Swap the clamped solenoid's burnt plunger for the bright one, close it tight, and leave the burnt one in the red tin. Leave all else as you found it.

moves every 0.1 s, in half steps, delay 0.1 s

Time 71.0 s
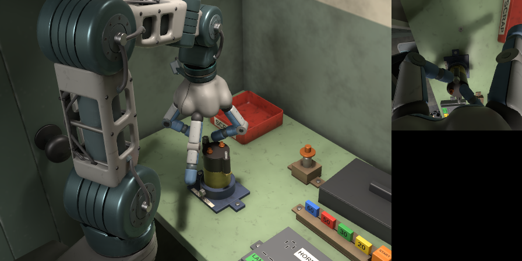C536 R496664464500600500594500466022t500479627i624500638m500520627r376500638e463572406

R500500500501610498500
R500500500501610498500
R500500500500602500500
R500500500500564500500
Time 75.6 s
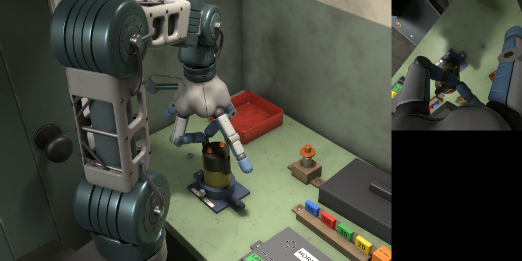C536 R496664465500600500572500570004t500489627i621500640m500512628r380500641e468572403

R503502500500392500500
R503502500500390500500
R503502500499390502500
R503502503499392502500
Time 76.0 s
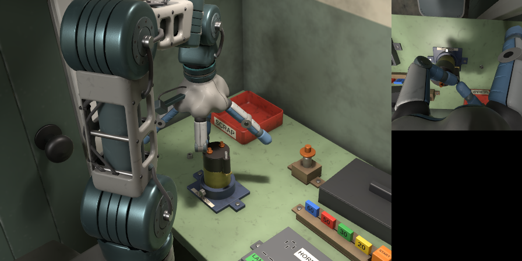C536 R496664464500600500500500600004t500489627i621500640m500512628r380500641e471573402

R503502503500392500500
R503500503502390501500
R503498503502390501500
R502498501500390500500
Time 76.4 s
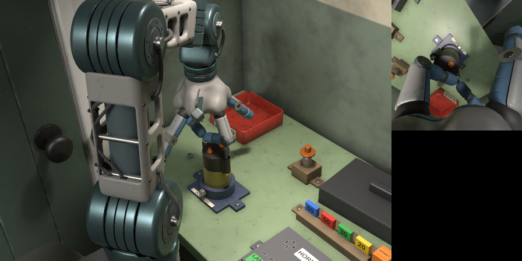C536 R496664464499600500428500570004t500489628i622500640m500512628r380500641e475573401

R500498500500390500500
R500496500500390500500
R500496500500398500500
R500498500501436498500
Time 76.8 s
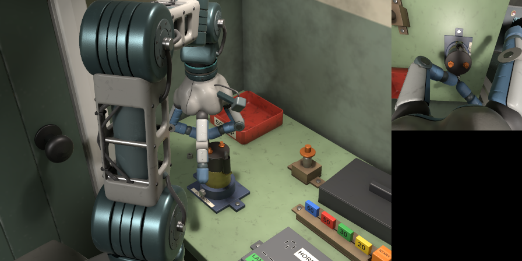C536 R496663464499600499400499496004t500489628i622500640m500512628r380500641e477573400

R500500500500476500500
hold
hold
R500488500
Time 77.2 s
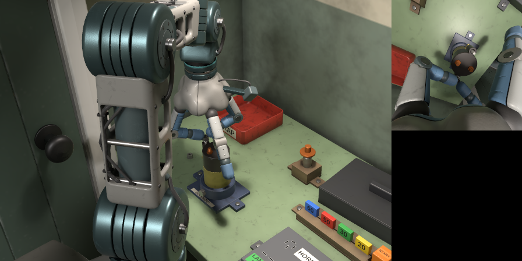C536 R496663465500600499405499468004t500489628i622500640m500512628r380500641e477574400

R500474500501502498500
R499458502500510500500
R495450506500524500500
R492466512500546500500
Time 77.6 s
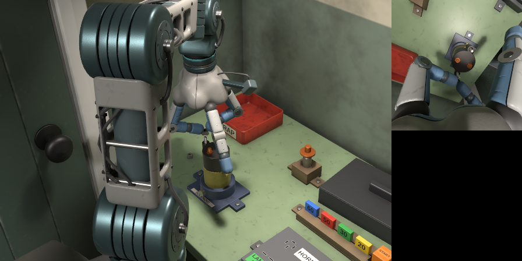C536 R496658465500600500404500471004t500489628i622500640m500512628r380500641e477573398

R489486517500566500500
R486498520500578500500
R485500521500580500500
R484500518500580500500
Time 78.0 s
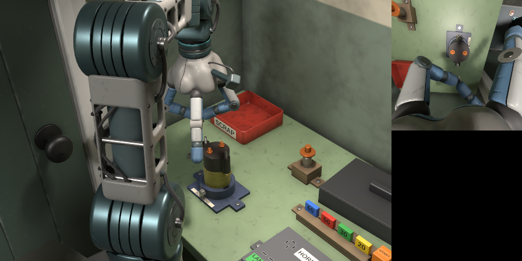C536 R494654468500600500401500514004t500489628i622500640m500512628r380500641e474573400

R486500520500578500500
R486500520500578500500
R486500520500578500500
R484500518500580500500
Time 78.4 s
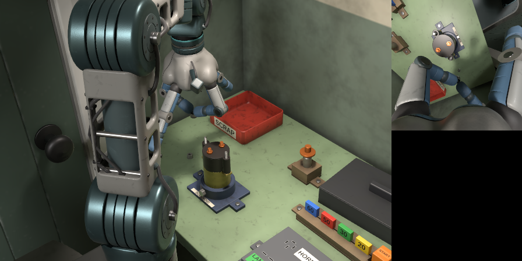C536 R491654472500600500425500566004t500489628i622500640m500512628r380500641e472573404

R484500518502580501500
R486500520502578501500
R485500521500576500500
R476500532500568500500
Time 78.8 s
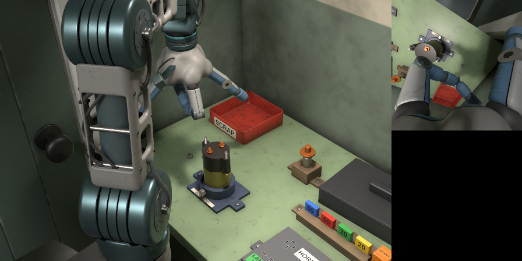C536 R488654476500600500473500596004t500489628i622500640m500512628r380500641e469573408

R467504545500554500500
R463522550500532500500
R464546548
R477570530
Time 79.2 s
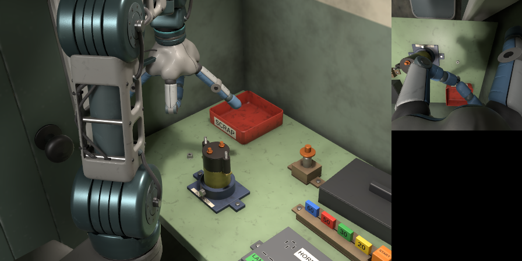C536 R482655484500600500512500599004t500489628i622500640m500512628r380500641e466574416

R491584511502500501500
R501590498
R503590497
R501586498
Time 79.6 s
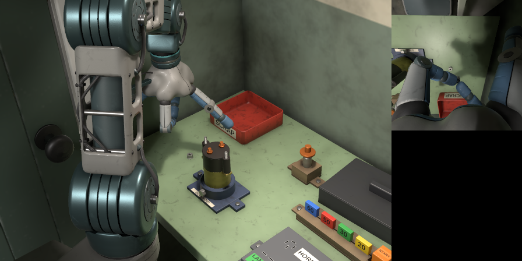C536 R479672488499600500513500599004t500489628i622500640m500512628r380500641e467576424

R498578499
R500560497501500498500
R500542500
R500526500
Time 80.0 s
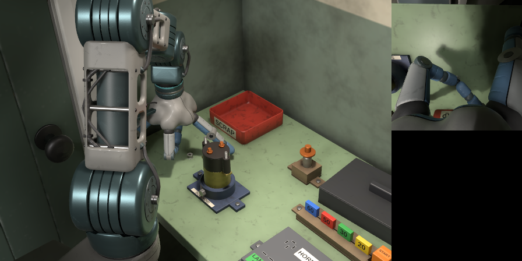C536 R479688488499600500513500599004t500489628i622500640m500512628r380500641e468580432

R500518500
Ri502500498r498500498
R501508498i502500498r498500498
Ri502500498r498500498
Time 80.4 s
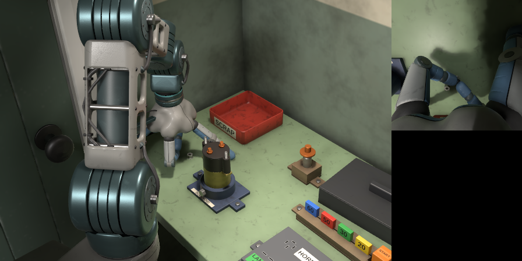C536 R478692488500600501513499599004t500489628i623500638m500512628r377500639e468581434

Rr498500498
Rr498500498
R501502498t500502498m500497497r500500499
Rt500500501m500500501r501500501
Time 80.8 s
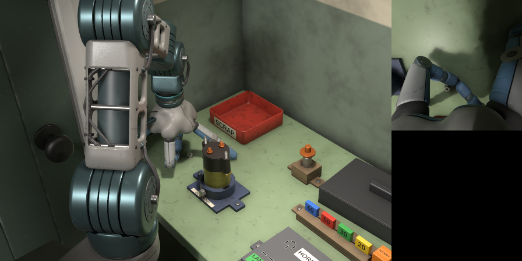C536 R479692488500600501513499599004t500489628i626500636m500512628r373500635e468581434

Rt500498500m500502500
Rt500495500m500505500r500500501
Rt500489500i499500501m500511500r501500502
Rt500491500m500509500r502500502
Rt500495500i498500502m500505500
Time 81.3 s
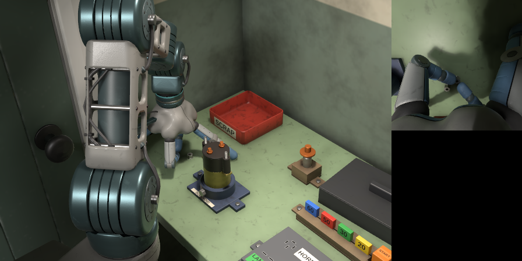C536 R479692488500600501513499599014t500484628i626500636m500516628r373500636e468581434

hold
R501494498r504500503
R501484498i497500503r504500504
R500464500
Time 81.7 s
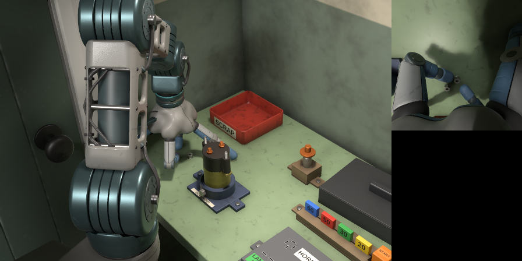C536 R479692488500600501513499599024t500479628i625500636m500521628r375500637e468581433

R500442500i499500501r500500501
R500422500r499500499
R500410500i501500499
R500404500
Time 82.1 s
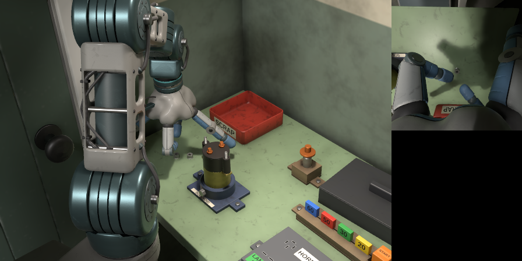C536 R479681488500600501513499599024t500479628i623500639m500521628r377500639e467578427

R500402500
R500406500
R500418500
R500438500
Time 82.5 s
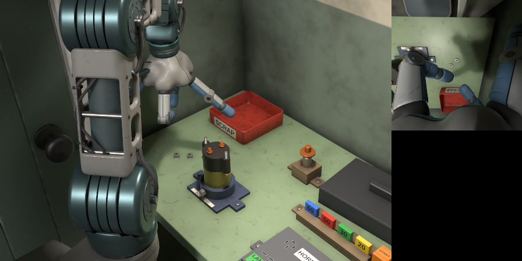C536 R479661488500600501513499599024t500479628i624500638m500521628r376500638e465575420

R500458500
R500476500
R500490500
hold
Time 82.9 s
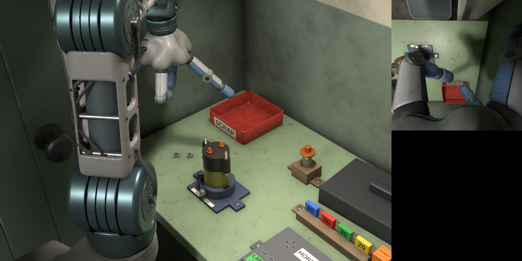C536 R479651488500600501513499599024t500479628i624500638m500521628r376500638e465574418

hold
hold
Rt500493510i496500504m500507510r504500503
Rt500473526i486500511m500529527r513500510
Rt500450530i476500516m500555530r523500515
